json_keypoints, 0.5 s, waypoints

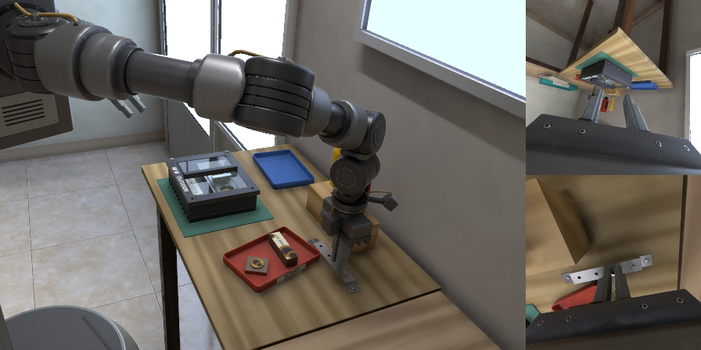R 450 -621 27, 0 0 -100, -35 -94 0, 8. L 381 27 149, 21 -80 -57, 97 26 0, 36. Base. Camera -219 -1026 658, 63 59 -50, 71 -70 6
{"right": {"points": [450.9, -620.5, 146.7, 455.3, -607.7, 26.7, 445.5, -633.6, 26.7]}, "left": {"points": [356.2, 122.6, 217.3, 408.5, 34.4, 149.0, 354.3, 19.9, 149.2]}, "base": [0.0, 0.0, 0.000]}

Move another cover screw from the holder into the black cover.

{"right": {"points": [450.7, -620.7, 163.2, 455.0, -608.4, 43.2, 445.6, -633.3, 43.2]}, "left": {"points": [356.0, 122.9, 217.4, 408.3, 34.7, 149.0, 354.1, 20.2, 149.3]}, "base": [0.2, 0.0, 0.000]}
